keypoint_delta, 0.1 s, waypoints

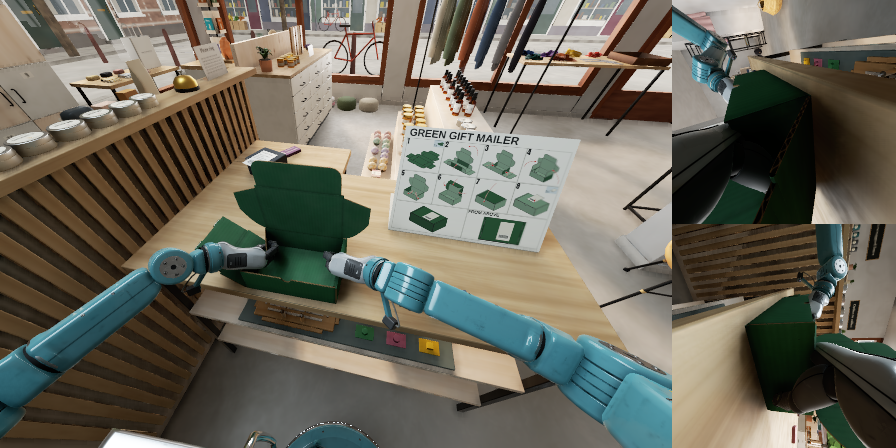R 22 479 341, 2 72 70, -97 -16 19, 12, tips 13 43 124, 21 69 124, 4 71 124. L -186 474 388, 17 50 85, -98 -1 20, 0, tips 16 -41 124, 22 -55 125, 4 -51 125. Base. Head 8 45. Camera 1327, 0 70 71, 100 0 0

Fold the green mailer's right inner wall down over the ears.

R496509500493493505516498500t503508498i500499500m500499500 L502507499501501500501501500t502477491i498515494m501508496 B500500500 E498501
